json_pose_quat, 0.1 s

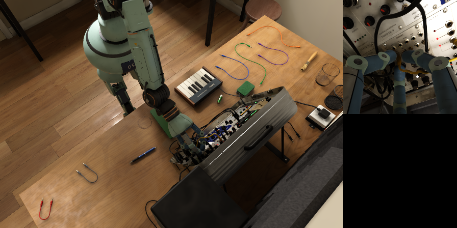R 672 -134 219, 88 3 -48, 40 50 76, 14, tips 0 -15 146, 11 6 146, -15 8 146. Base. Camera 891 -425 1099, -39 31 -87, 66 75 -3
{"arm": {"position": [0.672, -0.134, 0.219], "rotation": [0.436, 0.424, 0.749, 0.264], "gripper": 0.014, "thumb": [0.000, -0.015, 0.146], "index": [0.011, 0.006, 0.146], "middle": [-0.015, 0.008, 0.146]}, "base": [0.000, 0.000, 0.000]}

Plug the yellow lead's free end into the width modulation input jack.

{"arm": {"gripper": 0.007, "thumb": [0.000, -0.011, 0.146], "index": [0.008, 0.004, 0.146], "middle": [-0.013, 0.007, 0.146]}}
